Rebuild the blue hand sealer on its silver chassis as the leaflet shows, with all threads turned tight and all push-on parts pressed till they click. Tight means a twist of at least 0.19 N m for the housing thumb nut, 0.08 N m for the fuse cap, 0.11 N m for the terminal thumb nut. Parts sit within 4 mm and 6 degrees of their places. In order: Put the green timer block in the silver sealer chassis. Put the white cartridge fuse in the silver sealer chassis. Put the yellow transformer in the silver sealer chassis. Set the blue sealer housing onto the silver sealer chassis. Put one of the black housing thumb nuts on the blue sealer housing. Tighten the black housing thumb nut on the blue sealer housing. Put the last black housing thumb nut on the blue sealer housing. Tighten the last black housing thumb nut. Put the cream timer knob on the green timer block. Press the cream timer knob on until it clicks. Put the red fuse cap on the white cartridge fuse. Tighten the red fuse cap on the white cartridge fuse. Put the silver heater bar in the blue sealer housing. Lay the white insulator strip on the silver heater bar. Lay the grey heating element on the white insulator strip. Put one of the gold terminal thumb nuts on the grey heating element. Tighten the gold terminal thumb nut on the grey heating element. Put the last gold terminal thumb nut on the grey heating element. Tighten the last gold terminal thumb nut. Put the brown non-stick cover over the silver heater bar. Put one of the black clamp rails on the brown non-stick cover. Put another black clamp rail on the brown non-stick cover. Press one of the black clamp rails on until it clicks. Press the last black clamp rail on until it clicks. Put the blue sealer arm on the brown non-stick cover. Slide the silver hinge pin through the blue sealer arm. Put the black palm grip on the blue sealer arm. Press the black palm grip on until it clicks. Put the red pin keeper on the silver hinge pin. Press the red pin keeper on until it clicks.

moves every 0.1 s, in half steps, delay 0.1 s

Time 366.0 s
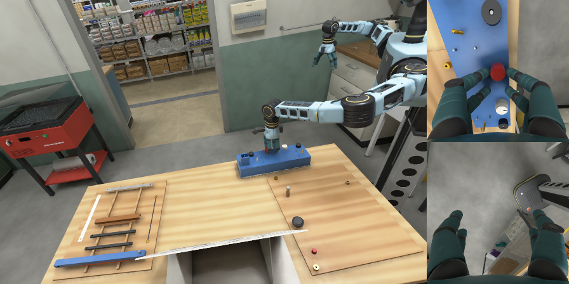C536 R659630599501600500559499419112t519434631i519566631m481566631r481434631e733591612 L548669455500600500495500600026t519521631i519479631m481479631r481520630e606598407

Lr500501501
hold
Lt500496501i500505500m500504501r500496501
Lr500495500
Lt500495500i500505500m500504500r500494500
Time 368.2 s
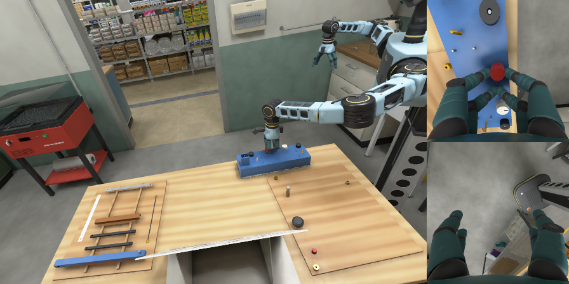C536 R659630599501600500559499419112t519434631i519566631m481566631r481434631e733591612 L548669454499600500504500600016t520515630i519483630m481494630r481503630e606598406

hold
L500498497500510500500
hold
hold
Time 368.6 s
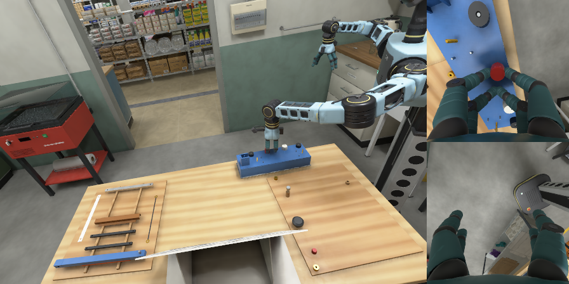C536 R659630599500600500559499419112t519434631i519566631m481566631r481434631e733591612 L548669454500600500518500598016t520516630i519483630m481494630r481503630e606598406

hold
L501498494501518502500
L500498493501534502500
L498498491500550500500
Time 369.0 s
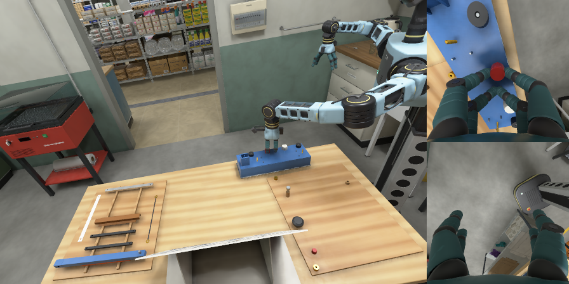C536 R659630599501600500559499419112t519434631i519566631m481566631r481434631e733591612 L548669454500600500520500598016t520516630i519483630m481494630r481503630e606598406

L497498490500554500500
L498498491500542500500
hold
hold
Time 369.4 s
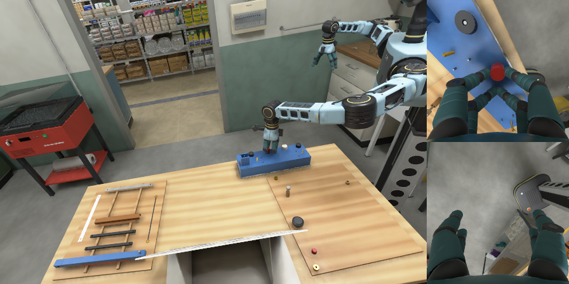C536 R659630599501600500559499419112t519434631i519566631m481566631r481434631e733591612 L547669452500600500544500590017t521516630i519483630m481494630r481503630e606599406

hold
hold
Lt498475487i501539474
Lt499480491i501531483m500530480r500470479
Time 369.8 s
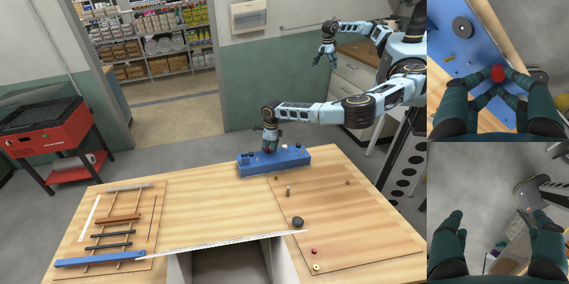C536 R659631600501600500559499419112t519434631i519566631m481566631r481434631e733591612 L546669452500600500548500587016t521516630i519483630m481494630r481503630e606599406

Lt499493498i500511496m500511495r500489495
L505498496500502500500t500501500i500499500m500499500r500501500
L505498496t500503500i500497500m500497500r500503500
L505498496t500504500i500495500m500495500r500505500
L503494498t499508500i500492500m500487500r500516500
L502488499t499508500
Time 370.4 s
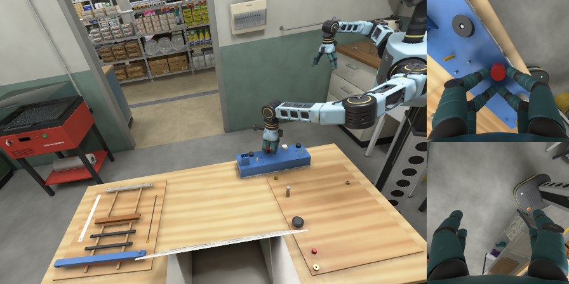C536 R659630599500600500559499419112t519434631i519566631m481566631r481434631e733591612 L547669452500600500549500587025t521520630i519479630m481489631r481508631e607599405

L502474499t498504501i500499501m500490500r500512500
L503460500t499498501i500502501e500480497
L503446500
L503440500
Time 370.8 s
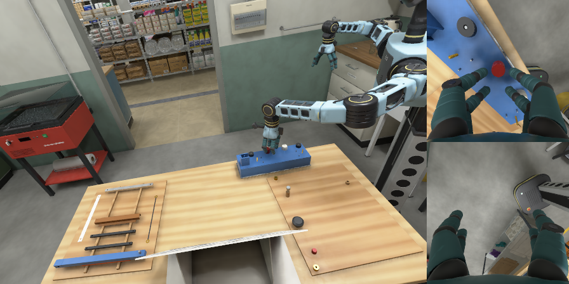C536 R659631599501600500559499419112t519434631i519566631m481566631r481434631e733591612 L547665452500600500549500587032t519525631i519476631m481478631r481522631e607597405

L502446499i500501500
L502456499
hold
L502486499
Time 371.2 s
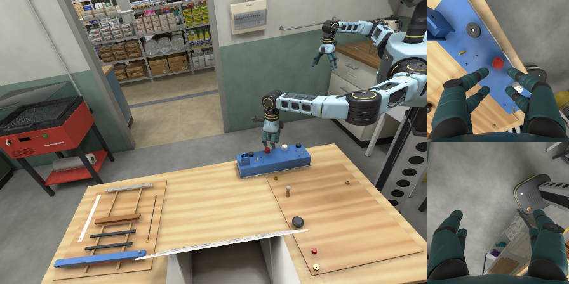C536 R659630599501600500559499419112t519434631i519566631m481566631r481434631e733591612 L547657452500600500549500587030t519523631i519477631m481478631r481522631e607594404

hold
hold
hold
B500499501
B501493510
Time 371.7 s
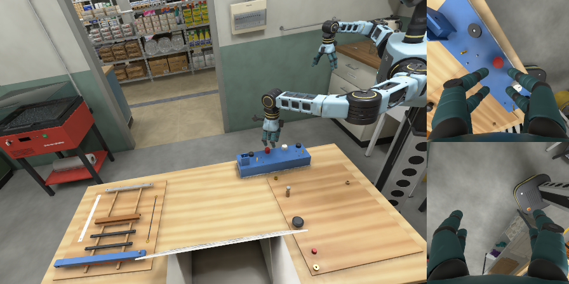C536 R659630599501600500559499419112t519434631i519566631m481566631r481434631e733591612 L547656452500600500549500587030t519523631i519477631m481478631r481522631e607594404

L503498500 B502483526
L502498503500498500500 B503470544
L505496506 B505460557
B506455565
